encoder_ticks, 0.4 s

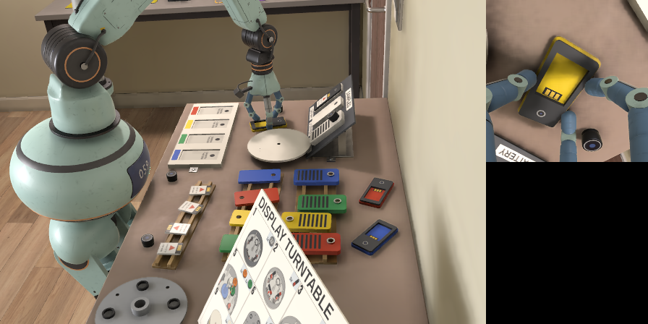R joints -40 47 104 -8 25 -59, 366 319 17, 0 0 -100, -27 96 0, 51, tips 0 -44 147, 24 16 146, -23 16 146. Torso joints 309. Base. Camera 564 -1159 803, -16 83 -53, 99 13 -10
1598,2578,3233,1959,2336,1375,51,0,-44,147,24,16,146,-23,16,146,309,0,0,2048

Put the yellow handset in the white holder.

1594,2546,3245,1963,2355,1380,36,0,-36,146,21,12,145,-21,11,144,309,0,0,2048
